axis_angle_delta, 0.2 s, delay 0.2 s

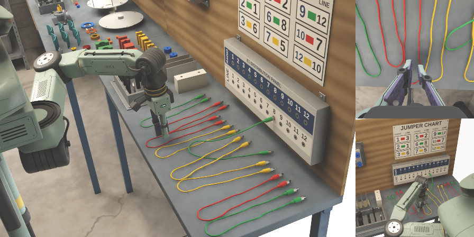R 585 67 38, 4 0 -100, -5 -100 0, 13. Base. Camera 177 -955 829, 34 75 -56, 88 -46 -9

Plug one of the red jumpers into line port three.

position: 8.3 -0.9 0.0; rotation: -0.08 -0.98 -0.20 2.6; gripper: 1.8
base: 0.0 0.0 0.0
